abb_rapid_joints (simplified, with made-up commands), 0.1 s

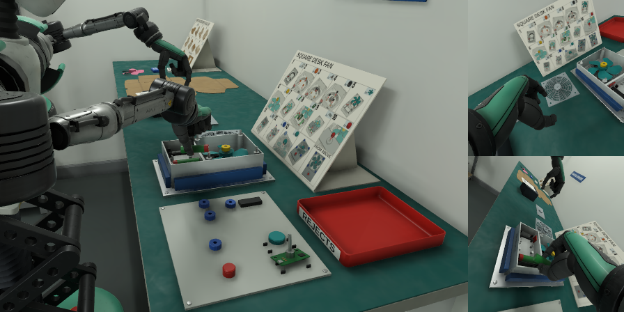R joints 126 74 -116 133 104 -31 -21, 437 -94 104, 19 23 -95, 34 90 28, 5, tips 15 32 124, 16 59 125, 6 45 63, -10 42 56, -22 41 51. L joints 117 89 -88 129 90 -63 42, 465 243 169, -3 -29 -96, -99 10 0, 29, tips 15 -16 125, 15 -77 125, 6 -44 74, -10 -40 66, -21 -39 60. Torso joints 165. Base. Camera 288 -856 433, 29 86 -42, 95 -31 2
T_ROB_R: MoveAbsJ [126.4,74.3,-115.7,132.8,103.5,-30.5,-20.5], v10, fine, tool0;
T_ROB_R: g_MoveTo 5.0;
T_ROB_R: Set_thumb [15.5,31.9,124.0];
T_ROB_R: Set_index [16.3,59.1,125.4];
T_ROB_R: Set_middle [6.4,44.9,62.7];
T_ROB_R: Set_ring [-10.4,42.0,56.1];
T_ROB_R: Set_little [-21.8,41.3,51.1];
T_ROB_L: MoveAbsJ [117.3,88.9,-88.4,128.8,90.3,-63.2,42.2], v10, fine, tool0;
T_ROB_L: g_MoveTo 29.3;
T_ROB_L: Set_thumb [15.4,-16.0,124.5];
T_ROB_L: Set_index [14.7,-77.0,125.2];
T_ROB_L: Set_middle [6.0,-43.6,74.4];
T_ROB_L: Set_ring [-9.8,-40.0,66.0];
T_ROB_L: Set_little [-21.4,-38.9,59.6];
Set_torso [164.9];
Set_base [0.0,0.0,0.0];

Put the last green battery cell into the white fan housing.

T_ROB_R: MoveAbsJ [118.1,64.3,-109.7,128.5,117.7,-26.2,-39.0], v400, fine, tool0;
T_ROB_R: g_MoveTo 0.0;
T_ROB_R: Set_thumb [16.2,45.1,120.2];
T_ROB_R: Set_index [18.1,46.2,121.1];
T_ROB_R: Set_middle [6.4,45.0,63.3];
T_ROB_R: Set_ring [-10.6,42.2,55.8];
T_ROB_R: Set_little [-21.2,40.5,51.2];
T_ROB_L: g_MoveTo 29.6;
T_ROB_L: Set_thumb [15.3,-16.2,124.5];
T_ROB_L: Set_index [14.7,-76.1,125.2];
T_ROB_L: Set_middle [5.8,-43.9,74.0];
T_ROB_L: Set_ring [-9.9,-39.9,65.6];
T_ROB_L: Set_little [-20.6,-38.9,59.6];
Set_base [0.0,-0.2,0.0];
